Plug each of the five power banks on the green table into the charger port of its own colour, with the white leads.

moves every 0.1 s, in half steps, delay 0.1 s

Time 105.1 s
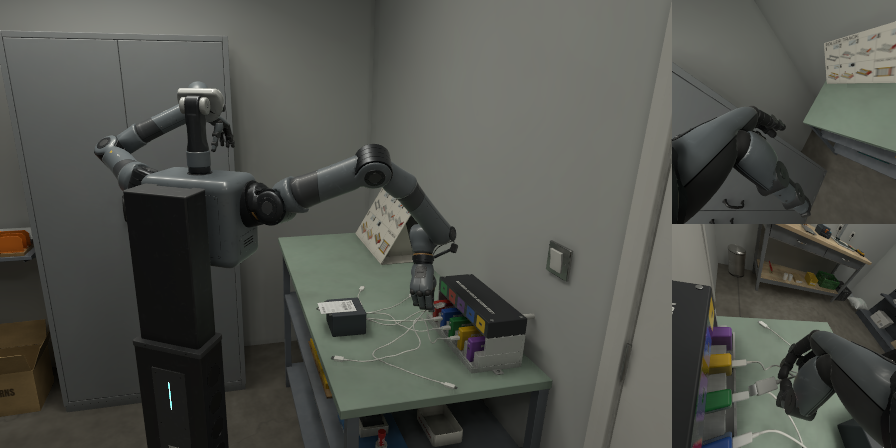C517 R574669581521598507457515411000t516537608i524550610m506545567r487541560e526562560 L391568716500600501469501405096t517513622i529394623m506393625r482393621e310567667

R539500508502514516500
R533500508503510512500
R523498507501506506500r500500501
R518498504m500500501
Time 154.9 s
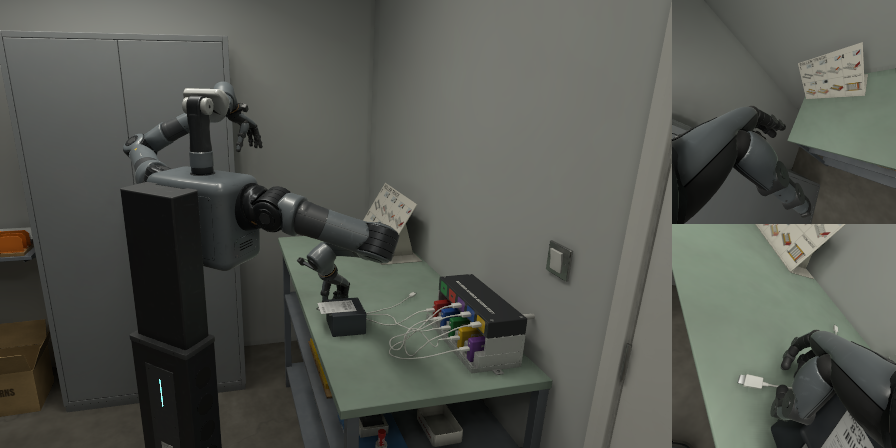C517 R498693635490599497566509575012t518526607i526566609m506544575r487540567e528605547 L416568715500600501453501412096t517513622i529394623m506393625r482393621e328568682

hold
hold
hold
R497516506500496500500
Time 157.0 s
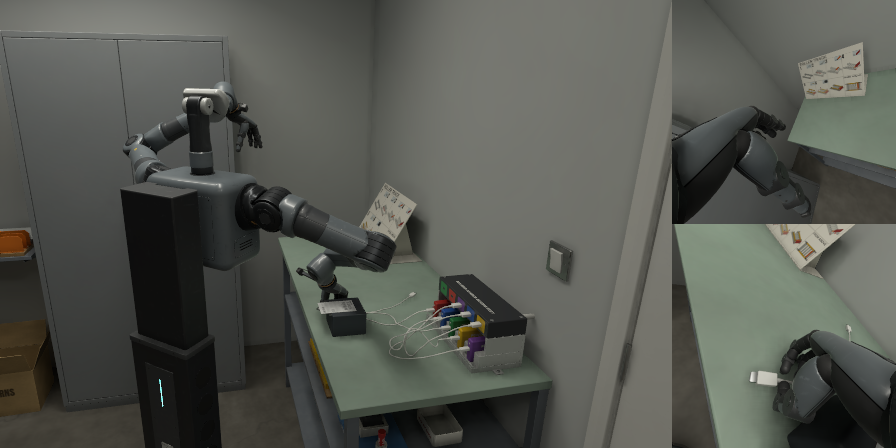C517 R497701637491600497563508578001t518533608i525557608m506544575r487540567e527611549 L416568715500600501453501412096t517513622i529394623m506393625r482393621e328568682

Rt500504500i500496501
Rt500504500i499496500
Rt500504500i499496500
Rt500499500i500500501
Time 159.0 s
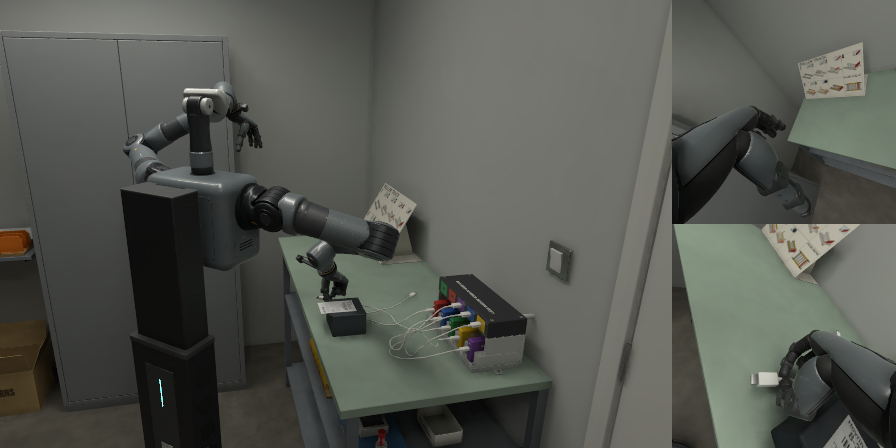C517 R497689636490599497563509577000t517538607i524552608m506544568r487541561e528603548 L417568715500600501453501412096t517513622i529394623m506393625r482393621e328568682

R530486497500526500500
R547480497502538500500t502511494i499489493m500500499r500501499
R559474496502548498500
R565470495500554498500t503512494i499488492m500500498r500501499
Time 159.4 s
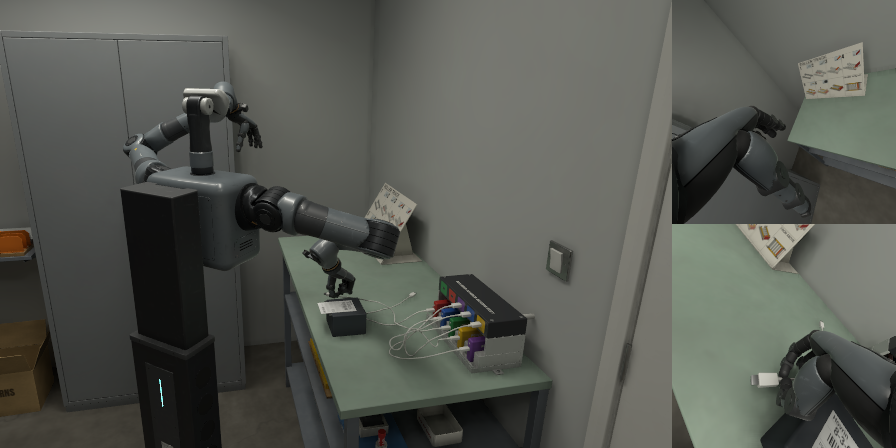C517 R504686636490599500578508562000t516539607i524552609m506544566r487542559e529601547 L417568715500600501453501412096t517513622i529394623m506393625r482393621e328568682

R567470495500556500500
R565470495500556498500t504513493i499487491
R567470495500556498500
R565470497500554498500t504515492m500501499r500500499
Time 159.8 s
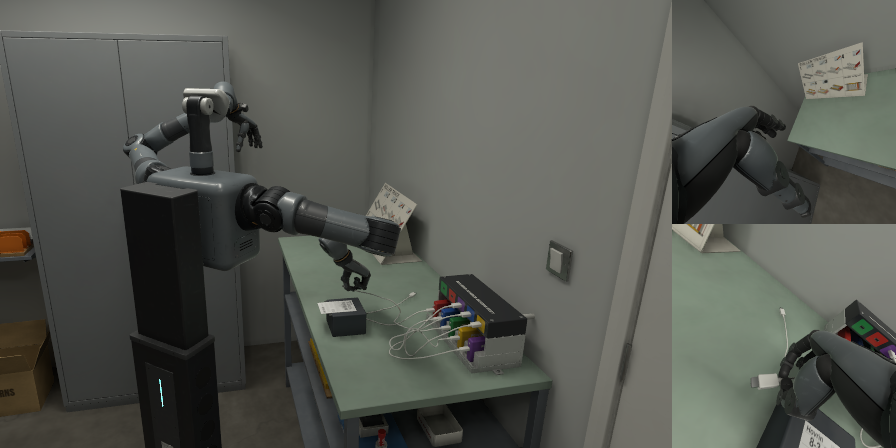C517 R521679635492600505598507519000t516539607i524551609m506544565r487542558e529600548 L417568715500600501453501412096t517513622i529394623m506393625r482393621e328568682

R563472495500554498500
R557474492500554498500
R555476490500556498500
R550478487500556498500
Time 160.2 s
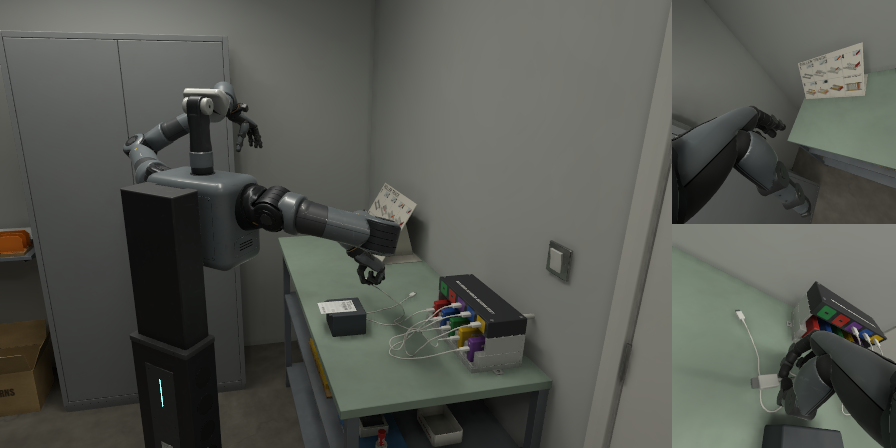C517 R534673634495600508597506478000t516539607i524551609m506545564r486542557e530601551 L417568715500600501453501412096t517513622i529394623m506393625r482393621e328568682

R544480483500554498500
R540484480498554498500i499486490m500500499r500501499
R537486478498556498500
R535488476500556498500e504496517
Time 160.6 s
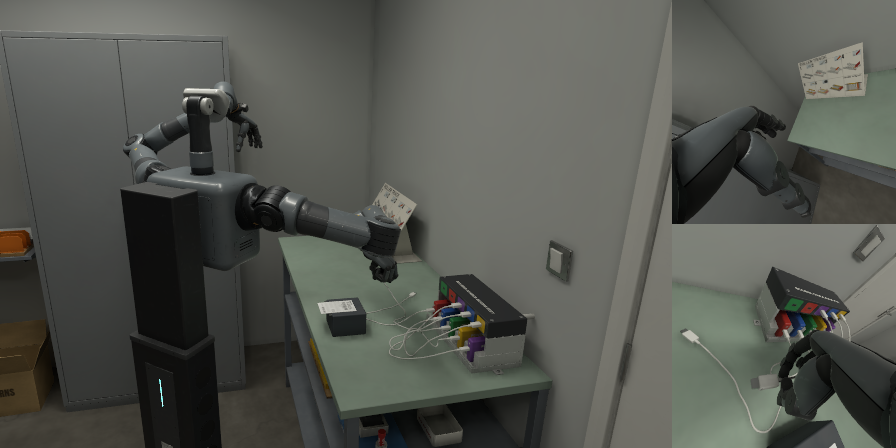C517 R543669630500600508580505440000t516539607i524551609m506545563r486543556e530603554 L417568715500600501453501412096t517513622i529394623m506393625r482393621e328568682

R531490473500554498500e506482515
R528490469498554500500e507476513
R524492466498554500500e507474513
R522494466498554500500e507472513
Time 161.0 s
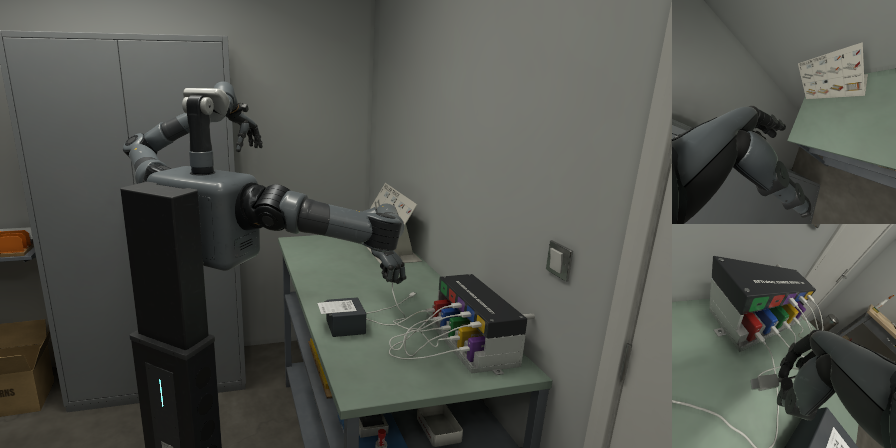C517 R550667624504600507550504413000t516539607i524551609m506545563r486543556e531598557 L417568715500600501453501412096t517513622i529394623m506393625r482393621e328567682

R522494466498556498500e505476509
R520494466498556498500e504478504
R520496466498554500500e503480506
R522496466498552500500t504513493i499487491e502480500
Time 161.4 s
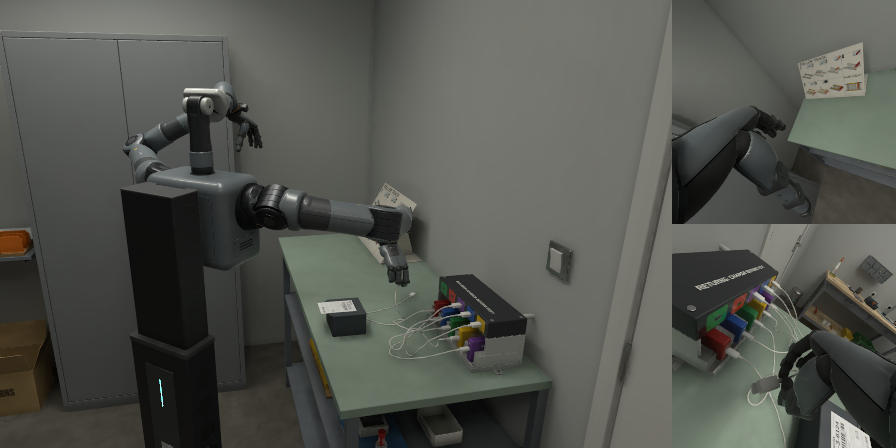C517 R554666616508600503510502401000t515540607i524551609m506545563r486543556e532593559 L417568715500600501453501412096t517513622i529394623m506393625r482393621e328568682

R521498470500548500500t504511495i499489493e502486502
R527504477500542500500t504510495i499490493e501498506
R530512483498532502500t504511494i499489492
R529516493500520500500t505513493i499487491
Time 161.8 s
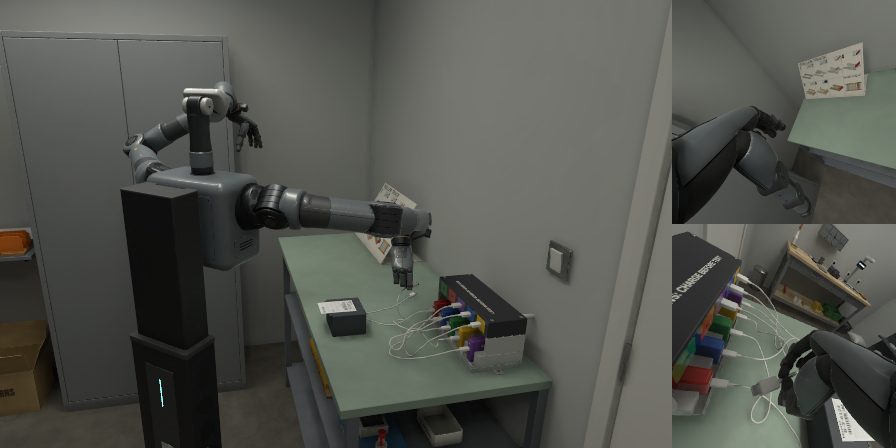C517 R560667611508600500479501402000t515540607i524551609m506545563r486543556e532593560 L416568715500600501453501412096t517513622i529394623m506393625r482393621e328568682

R524516501500508500500t505514492i499486490
R514510502500502500500t505513493i499487491
R506502501t504509496i499491494
Rt504507497i500493495
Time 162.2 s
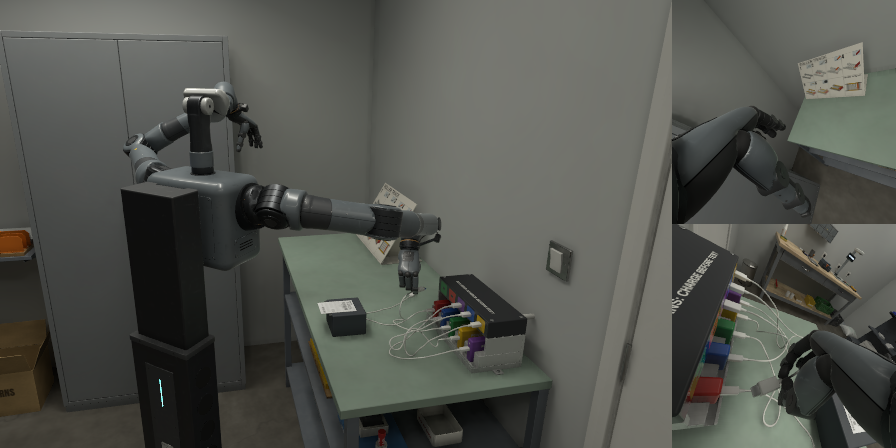C517 R564669611508600499474501403000t515540607i524551609m506545563r486543556e532594562 L417568715500600501453501412096t517513622i529394623m506393625r482393621e328568682

hold
hold
hold
R500500500500506500500
R500500500500514498500
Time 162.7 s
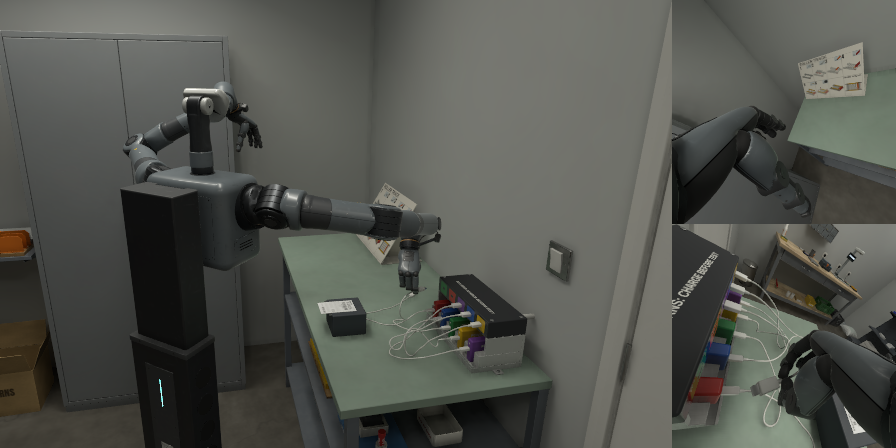C517 R564669611508600500474502403000t515539607i524551609m506545563r486543556e533595562 L417568715500600501453501412096t517513622i529394623m506393625r482393621e328568682

R500500500500522498500
R500500498500526500500
R500500498500526500500
R500500500500524498500
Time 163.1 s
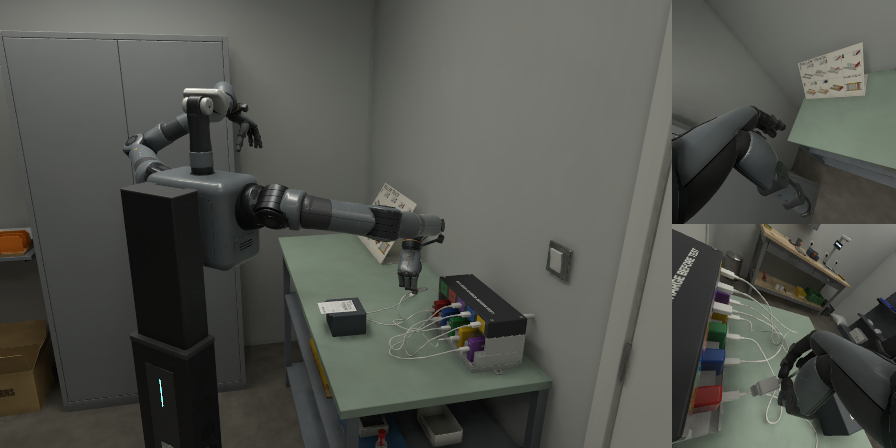C517 R564669611508600498458502409000t515539607i524551609m506545563r486543556e532596563 L417568715500600501453501412096t517513622i529394623m506393625r482393621e328568682

R500500500500520498500
R500500500502518500500
R500500500502512500500
R500500498500508500500
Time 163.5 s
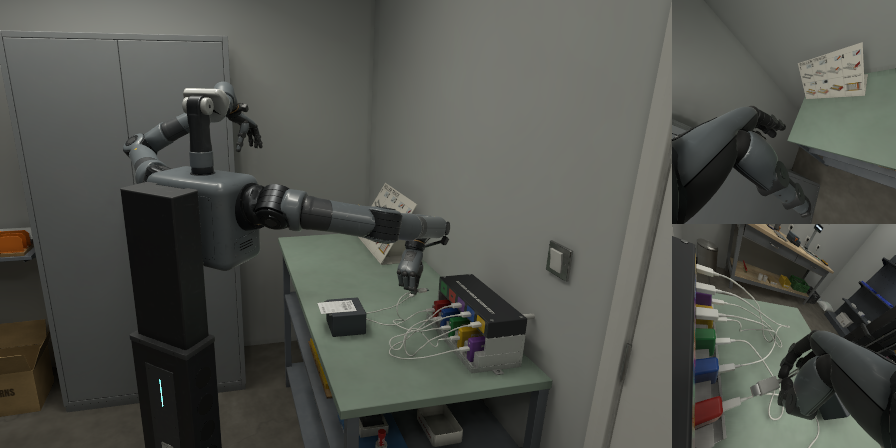C517 R564669611509600497447502415000t515539607i524551609m506545563r486543556e532597563 L417568715500600501453501412096t517513622i529394623m506393625r482393621e328568682

hold
R500500500500502500500
hold
hold
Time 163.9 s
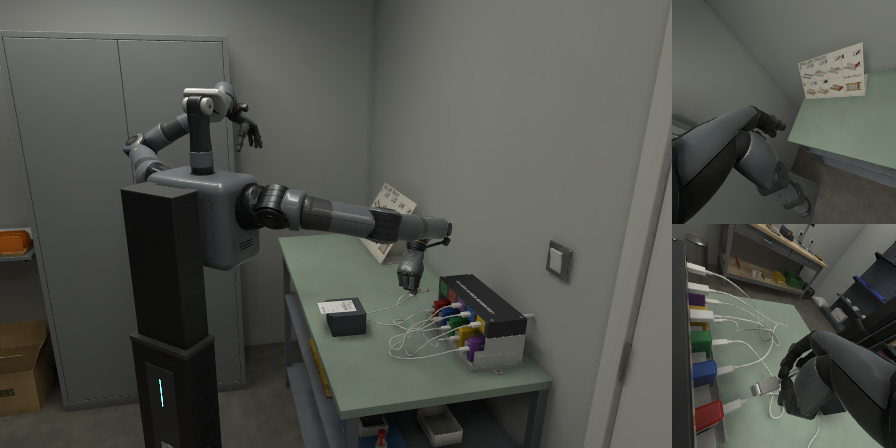C517 R564669611509600497443503418000t515539607i524551609m506545563r486543556e532597563 L417568715500600501453501412096t517513622i529394623m506393625r482393621e328568682

hold
R516498504498500500500
R531498507494500501500e504496541
R539498510494500503500
R539496512494500503500
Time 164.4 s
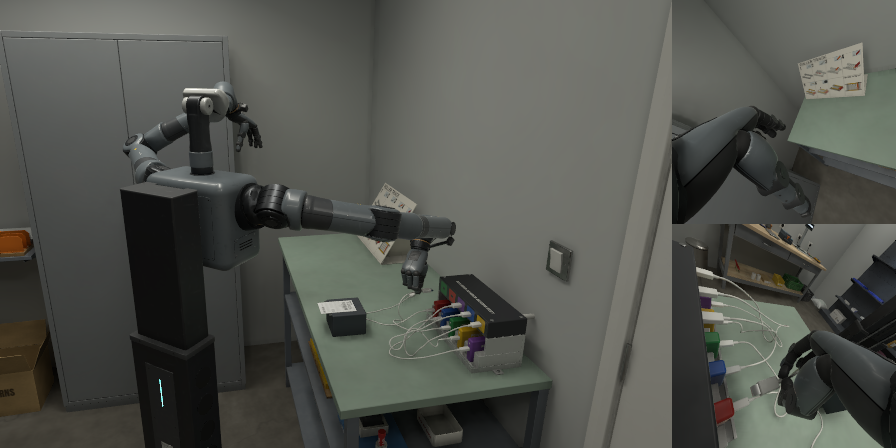C517 R570669612508600494443499418000t515539607i524551609m506545563r486543556e532597570 L417568715500600501453501412096t517513622i529394623m506393625r482393621e328568682

R533498510494500503500
R529498507496500502500
R522498504
R516498504
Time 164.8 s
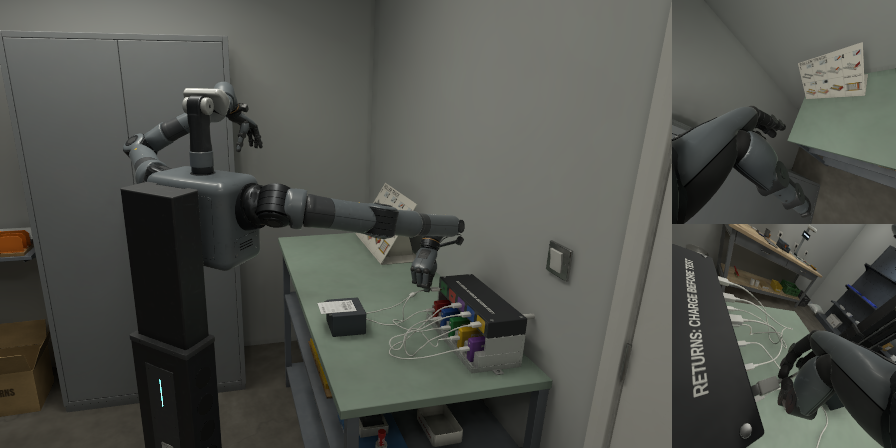C517 R576669614505599491443495418000t515539607i524551609m506545563r486543556e532598579 L417568715500600501453501412096t517513622i529394623m506393625r482393621e328568682

R514500502
R514500502
R514500504
R516500504t504508496i499491494
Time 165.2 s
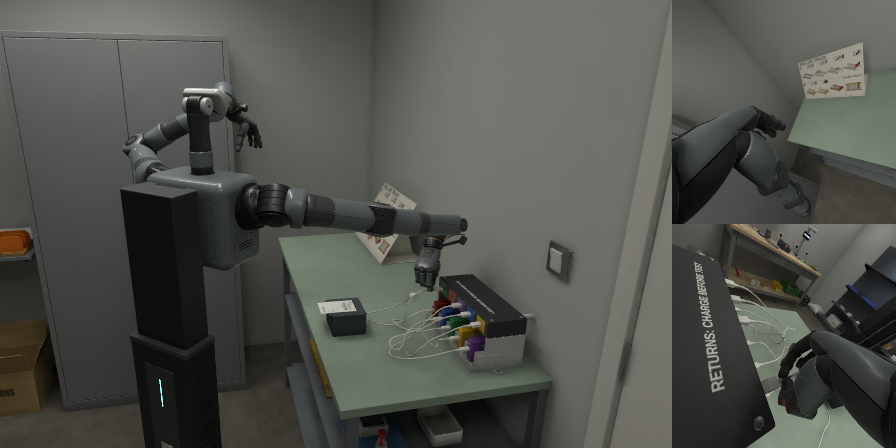C517 R578668614506599491443495418000t515540607i524552609m506545563r486543556e531599582 L416568715500600501453501412096t517513622i529394623m506393625r482393621e328568682

Rt504509495i499489493
R510502501t505511494i499488492
Rt505512493i499486491
Rt505513492i499485489
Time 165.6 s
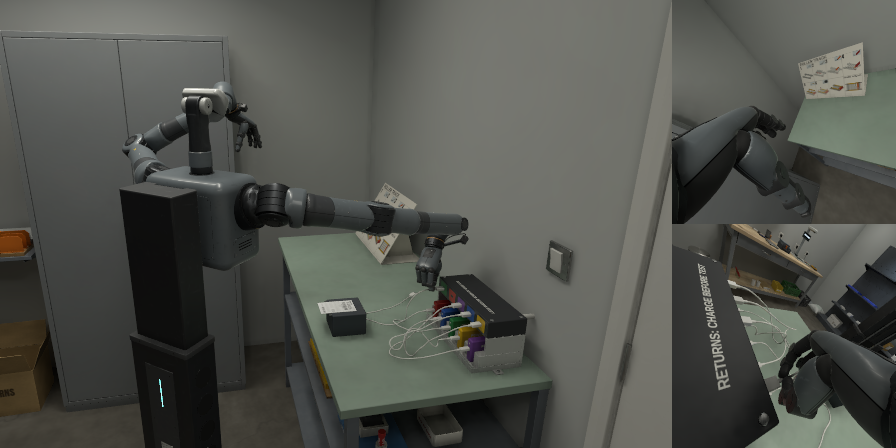C517 R579668614506599491443495418000t514541607i524552610m506545563r486543556e531599583 L416568715500600501453501412096t517513622i529394623m506393625r482393621e328568682

R506502501500500498500t506514492i499484489
R506502501501494494500
R508502501499488490500t505512493i499485490
R510502501500486484500
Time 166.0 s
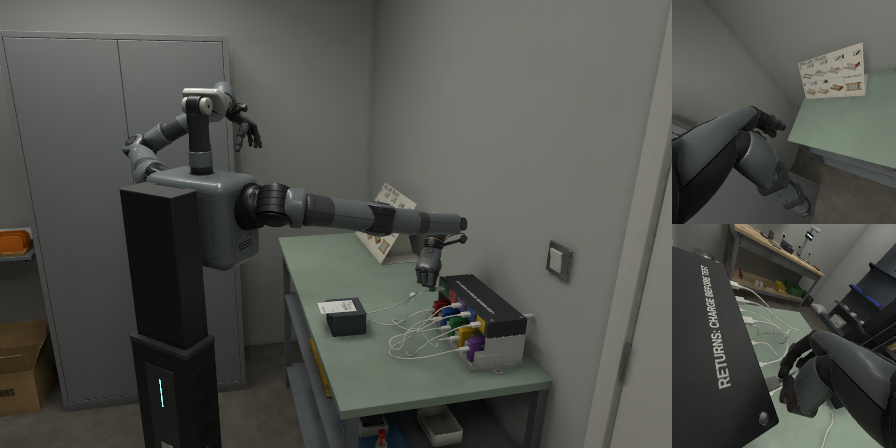C517 R579669614510599491446497416000t514543606i524552610m506545563r486543556e531598581 L416568715500600501453501412096t517513622i529394623m506393625r482393621e328568682

R510502501502484482500
R512502501502484484500t506512493i499484488m500500501
R516502502501488488500i499483488
R520502502i499484488
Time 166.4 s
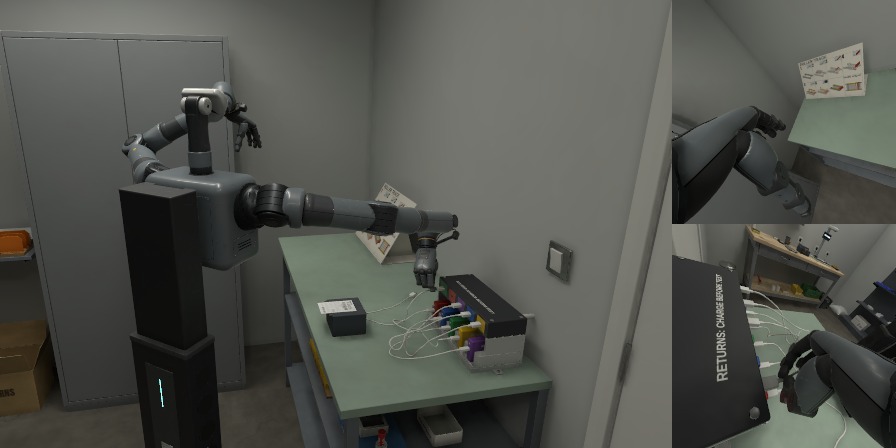C517 R580669614522597493456504410000t513544606i524552610m506545564r486543556e532596575 L416568715500600501453501412096t517513622i529394623m506393625r482393621e328568682

R524500503t506508495i499486490r500499501
R524500503t506505497i499488492m500499501
Rt506501499i499491494m500499502r500499502
R516500502t506499500i500492495m500499504r500499503
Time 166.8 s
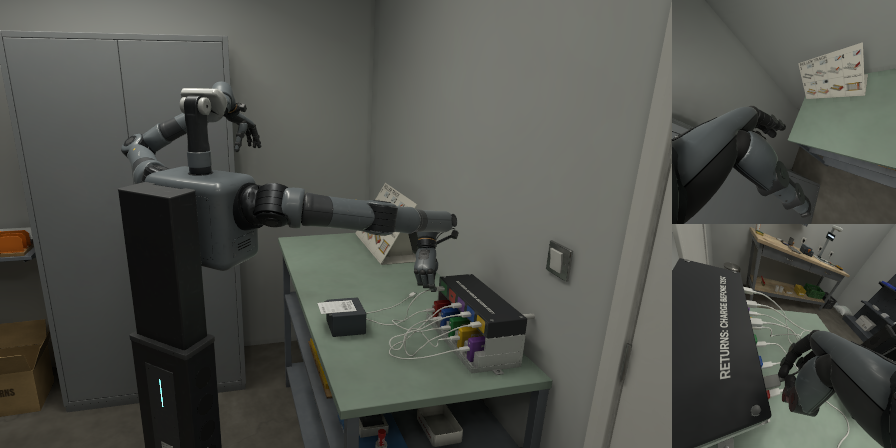C517 R580669615522597493456504410000t512546605i524552611m506545565r486542557e532596576 L415568715500600501453501412096t517513622i529394623m506393625r482393621e328568682

R510500499m500500504r500499504
R506500499
R502500498
Rm500500502r500499502
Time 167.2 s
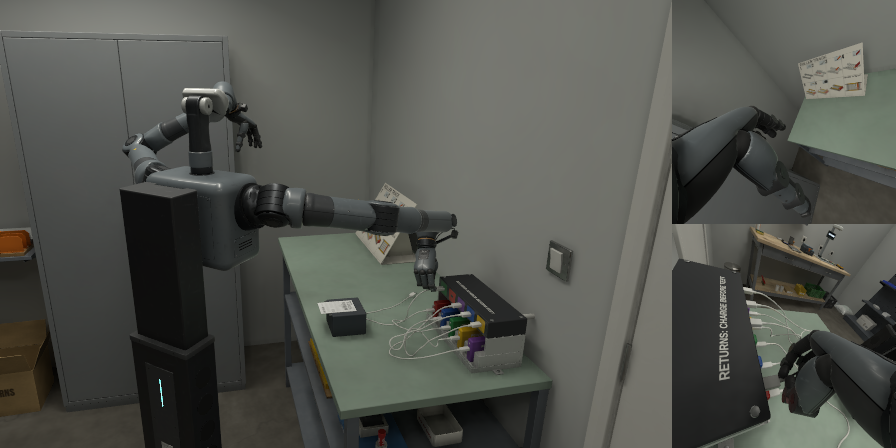C517 R580669614523597494456504410000t512544605i524551610m506544569r487541561e533595574 L416568715500600501453501412096t517513622i529394623m506393625r482393621e328568682

R502500500
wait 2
Rt505500501i500495496m500500501
Rt503494502i500503498m500500502r500500502
Rt504486504i501511499m500500504r500500503
Rt502484502i501514499r500500504
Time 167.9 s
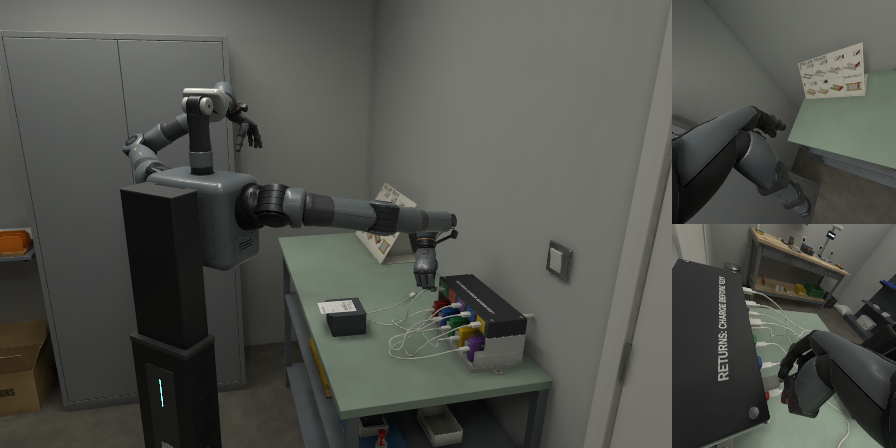C517 R580669614522597494456504410000t512543606i524552610m506544571r487540563e533595574 L416568715500600501453501412096t517513622i529394623m506393625r482393621e328568682

Rt503484502
Rt504490500m500500501r500500501
Rt503496500
Rt501501500
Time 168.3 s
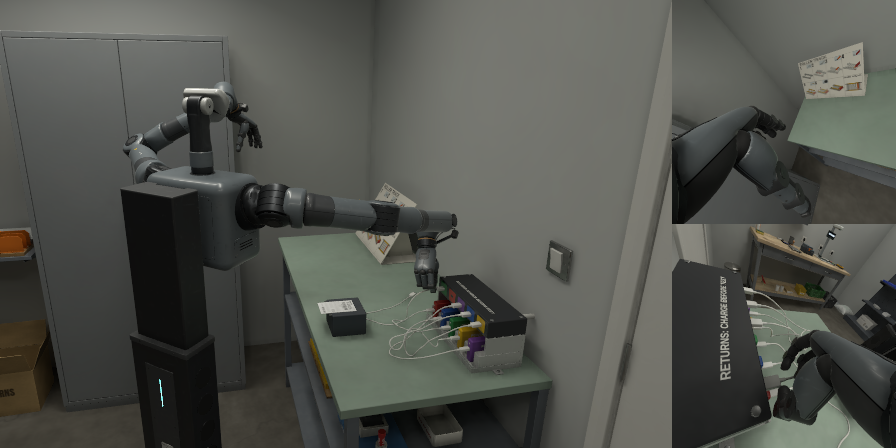C517 R581669614523597494456504410014t517525608i526566609m506544575r487540567e532595574 L417568715500600501453501412096t517513622i529394623m506393625r482393621e328568682

R492494499
R484484496
R478472502500494498500
R471466511502486498500
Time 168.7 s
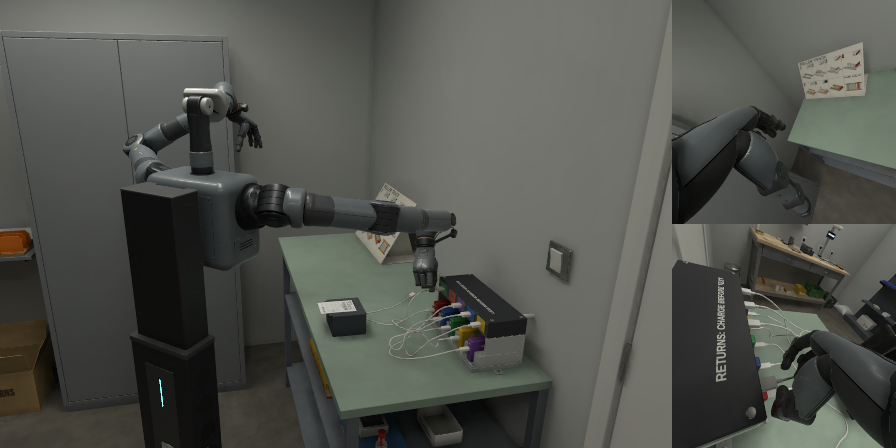C517 R578666614523597494457504410012t517526608i526566609m506544575r487540567e533593571 L417568716500600501453501412096t517513622i529394623m506393625r482393621e328568682

R470486537502472498500
R476524568502456496500
R484552591505444494500
R487562597507438495500 L500502504
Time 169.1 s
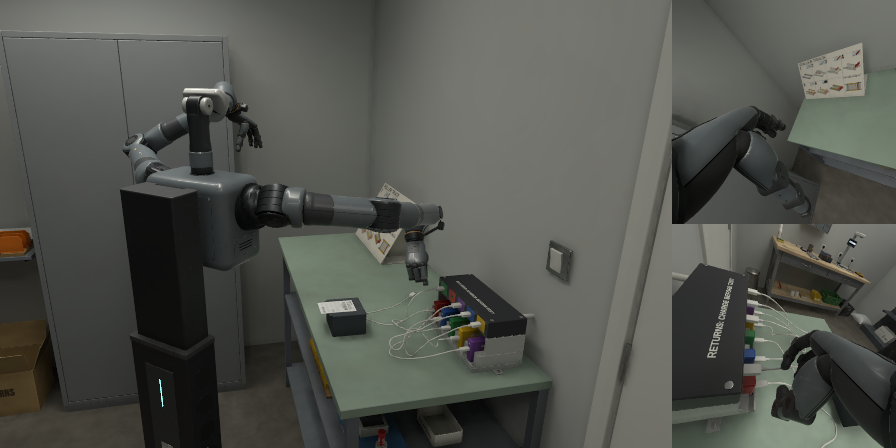C517 R573667624526597502481507402012t517526608i526566609m506544575r487540567e533594575 L416568715500600501453501412096t517513622i529394623m506393625r482393621e328568682

R489562595507438495500
R490562591507438495500 L500498498
R490558589508438497500
R491556585508442499500
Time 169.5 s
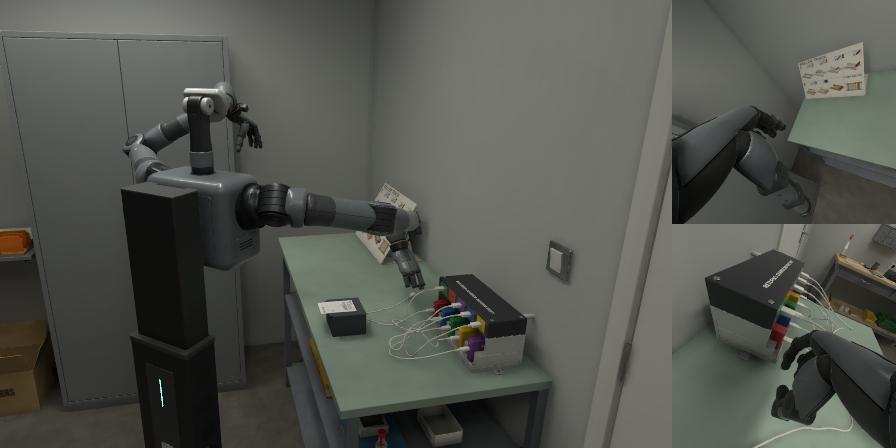C517 R570679643525596516522511403012t517526608i526566609m506544575r487540567e531599582 L416568716500600501453501412096t517513622i529394623m506393625r482393621e328568682

R492552574508450499500
R496548558506462499500
R498542538504474498500
R498534516
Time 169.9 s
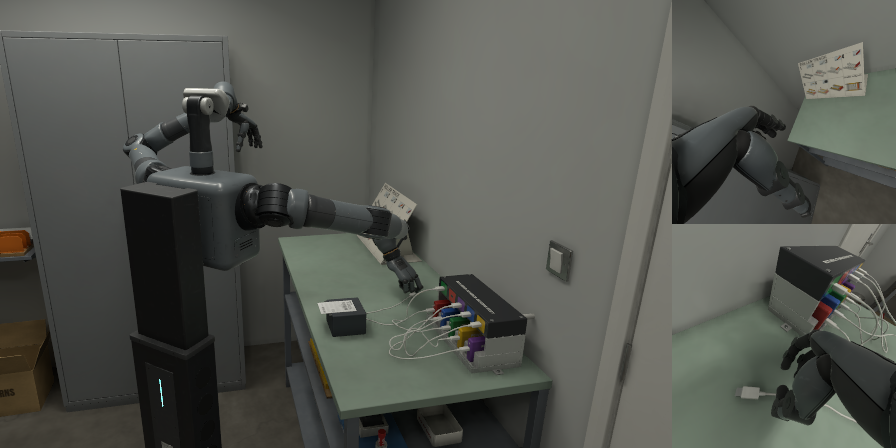C517 R568691661516594529557515419012t517526608i526566609m506544575r487540567e527605590 L416568716500600501453501412096t517513622i529394623m506393625r482393621e328568682

R500522502502496500500
R500510500
hold
R500500500
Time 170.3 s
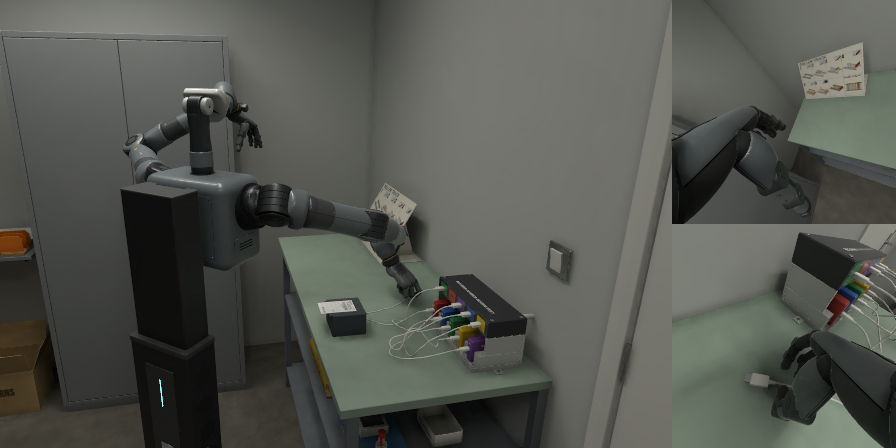C517 R568695662515594531560516422012t517526608i526566609m506544575r487540567e527606591 L417568715500600501453501412096t517513622i529394623m506393625r482393621e328568682

hold
hold
R510512503
R515522506500502500500
R511526505
